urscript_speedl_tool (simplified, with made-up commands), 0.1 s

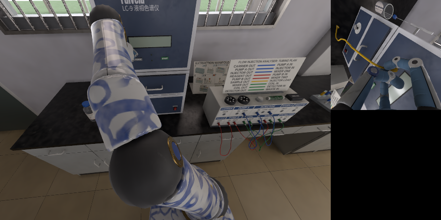R -176 244 517, -14 71 69, -14 -71 69, 13, tips 0 28 103, 8 0 127, -8 0 127. Base. Head -5 47. Camera 748, 0 73 68, 100 0 0

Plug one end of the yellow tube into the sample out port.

speedl(in_tool([0.061, 0.092, -0.083, -0.18, 0.38, -0.35]), a=5)
rq_move(233)
set_thumb([0.000, 0.000, 0.000])
set_index([0.000, 0.000, 0.000])
set_middle([0.000, 0.000, 0.000])
set_base([0.000, 0.000, 0.00])
set_head([0.00, 0.00])
